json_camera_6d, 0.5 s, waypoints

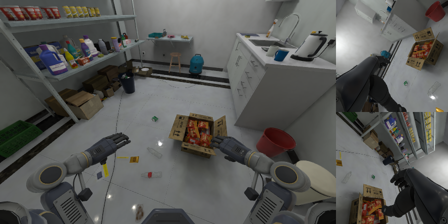R 240 182 524, 0 34 94, -71 -67 24, 66, tips 15 6 124, 21 87 125, 4 88 125, -13 88 122, -28 89 109. L -240 184 525, 0 34 94, -71 66 -24, 96, tips 15 22 118, 21 -116 118, 4 -116 119, -13 -117 116, -28 -114 95. Base. Head 0 42. Camera 1293, 0 -74 -67
{"right": {"position": [0.240, 0.182, 0.524], "rotation": [-0.707, 0.663, -0.245, -0.707, -0.666, 0.239], "gripper": 0.066, "thumb": [0.015, 0.006, 0.124], "index": [0.021, 0.087, 0.125], "middle": [0.004, 0.088, 0.125], "ring": [-0.013, 0.088, 0.122], "little": [-0.028, 0.089, 0.109]}, "left": {"position": [-0.240, 0.184, 0.525], "rotation": [0.703, 0.669, -0.240, -0.711, 0.660, -0.243], "gripper": 0.096, "thumb": [0.015, 0.022, 0.118], "index": [0.021, -0.116, 0.118], "middle": [0.004, -0.116, 0.119], "ring": [-0.013, -0.117, 0.116], "little": [-0.028, -0.114, 0.095]}, "base": [0.000, 0.000, 0.000], "head": [0.000, 0.734]}

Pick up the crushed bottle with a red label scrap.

{"right": {"position": [0.241, 0.271, 0.604], "rotation": [-0.707, 0.664, -0.244, -0.707, -0.665, 0.240], "gripper": 0.066, "thumb": [0.015, 0.007, 0.125], "index": [0.021, 0.087, 0.125], "middle": [0.004, 0.088, 0.125], "ring": [-0.013, 0.088, 0.122], "little": [-0.028, 0.089, 0.109]}, "left": {"position": [-0.240, 0.273, 0.605], "rotation": [0.704, 0.669, -0.241, -0.711, 0.660, -0.243], "gripper": 0.096, "thumb": [0.015, 0.022, 0.117], "index": [0.021, -0.115, 0.118], "middle": [0.004, -0.116, 0.119], "ring": [-0.013, -0.117, 0.116], "little": [-0.028, -0.114, 0.095]}, "base": [0.000, 0.000, 0.000], "head": [-0.002, 0.732]}
